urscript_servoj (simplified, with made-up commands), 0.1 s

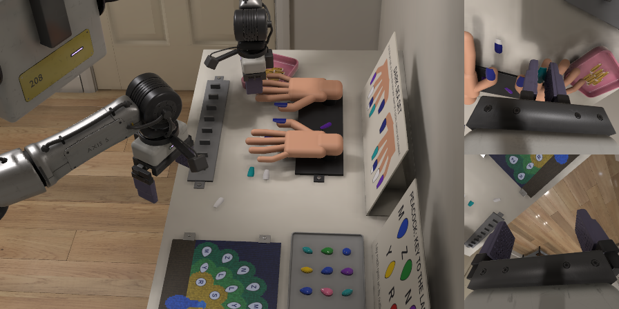R joints 95 36 -84 104 96 -98 69, 505 -141 275, 0 0 -100, 0 -100 0, 94. L joints 91 78 -112 132 76 -75 -84, 349 352 94, 0 0 -100, -64 76 0, 14. Torso joints 391. Base. Camera 1234 -853 1232, -46 58 -67, 81 58 -6
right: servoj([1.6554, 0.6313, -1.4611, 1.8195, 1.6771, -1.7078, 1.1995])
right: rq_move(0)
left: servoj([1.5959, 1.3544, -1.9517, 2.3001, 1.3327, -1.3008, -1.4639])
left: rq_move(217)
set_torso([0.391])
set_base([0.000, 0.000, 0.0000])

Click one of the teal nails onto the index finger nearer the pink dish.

right: servoj([1.6569, 0.6310, -1.4608, 1.8185, 1.6780, -1.7092, 1.1990])
left: servoj([1.6055, 1.3810, -2.0138, 2.3002, 1.2877, -1.2659, -1.6423])
left: rq_move(234)
set_base([0.000, 0.000, -0.0001])
